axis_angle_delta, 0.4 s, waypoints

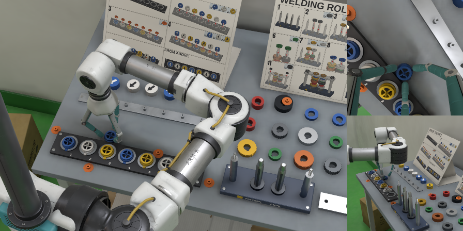R 415 78 24, 0 0 -100, 52 -85 0, 39, tips 0 -27 200, 22 13 199, -23 13 199. Base. Camera -313 -524 1468, 49 26 -83, 41 -91 -4

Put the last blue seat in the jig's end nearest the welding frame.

position: 0.0 0.0 -0.7; rotation: 0.66 -0.75 0.10 0.4; gripper: 4.1; thumb: 0.0 0.0 0.0; index: 0.0 0.0 0.0; middle: -0.1 0.0 0.0
base: 0.0 0.0 0.0
